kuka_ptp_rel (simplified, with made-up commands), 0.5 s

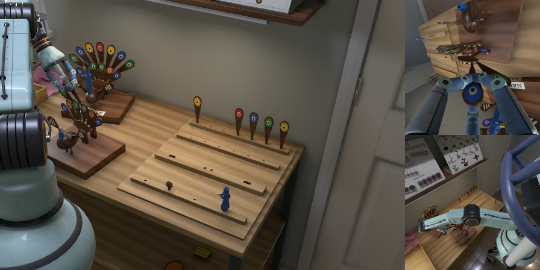R joints -45 59 53 -28 93 -2, 474 325 207, 0 -60 -80, 60 64 -48, 0, tips 0 -6 146, 6 2 146, -8 6 146. Torso joints 314. Base. Camera -496 -694 919, 74 38 -56, 47 -88 3

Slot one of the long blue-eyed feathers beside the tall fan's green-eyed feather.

PTP_REL {A1 0.41, A2 -0.20, A3 1.84, A4 -0.15, A5 -1.62, A6 0.44}
GRIP(24.5)
